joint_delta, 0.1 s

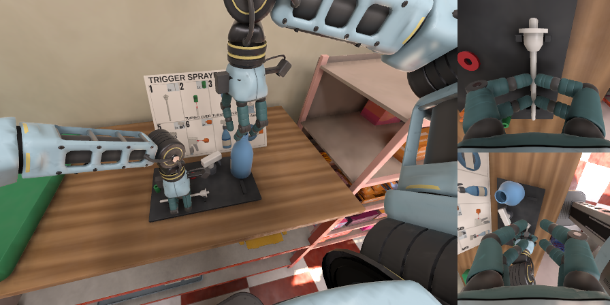R joints 135 50 -104 110 -57 100 59, 392 -189 269, 0 0 -100, -100 0 0, 18, tips 19 -17 131, 19 17 131, -19 17 131, -19 -17 131. L joints 115 0 -128 89 -59 57 -122, 437 -26 15, 0 0 -100, -98 22 0, 1, tips 19 8 108, 19 -9 108, -19 -9 108, -19 8 108. Torso joints 620. Head -25 45. Camera 127 -36 502, 64 -30 -71, -42 -91 0

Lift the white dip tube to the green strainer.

R500500500500500500500501t500499501i500500500m500500500r500500500 L505503504502503505498499t500496497i500508494m500508494r500493495
